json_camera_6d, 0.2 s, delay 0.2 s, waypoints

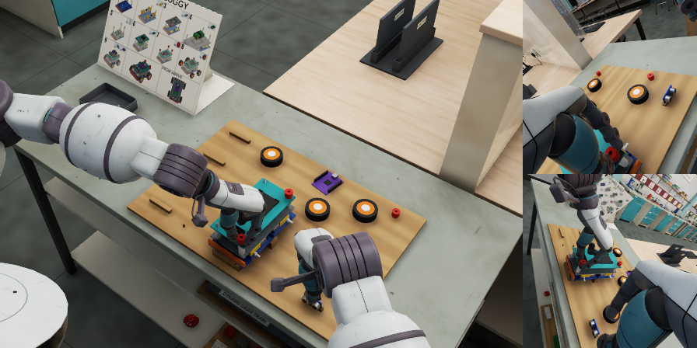R 87 201 1071, 0 69 72, -11 -72 69, 13, tips 21 34 153, 23 81 155, 8 54 93. L -41 133 1275, -2 70 71, -92 27 -30, 0, tips 10 -43 154, 36 -65 155, 9 -56 87. Base. Camera 1905, 0 -69 -72
{"right": {"position": [0.087, 0.201, 1.071], "rotation": [-0.994, 0.079, -0.073, -0.108, -0.717, 0.689], "gripper": 0.013, "thumb": [0.021, 0.034, 0.153], "index": [0.023, 0.081, 0.155], "middle": [0.008, 0.054, 0.093]}, "left": {"position": [-0.041, 0.133, 1.275], "rotation": [0.399, 0.658, -0.638, -0.917, 0.268, -0.297], "gripper": 0.000, "thumb": [0.010, -0.043, 0.154], "index": [0.036, -0.065, 0.155], "middle": [0.009, -0.056, 0.087]}, "base": [0.000, 0.000, 0.000]}

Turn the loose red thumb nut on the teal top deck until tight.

{"right": {"position": [0.088, 0.201, 1.072], "rotation": [-0.994, 0.079, -0.074, -0.108, -0.717, 0.689], "gripper": 0.013, "thumb": [0.022, 0.034, 0.153], "index": [0.023, 0.081, 0.155], "middle": [0.009, 0.053, 0.092]}, "left": {"position": [-0.041, 0.132, 1.276], "rotation": [0.398, 0.656, -0.642, -0.917, 0.270, -0.294], "gripper": 0.003, "thumb": [0.009, -0.037, 0.154], "index": [0.036, -0.071, 0.155], "middle": [0.009, -0.056, 0.086]}, "base": [0.000, 0.000, 0.000]}
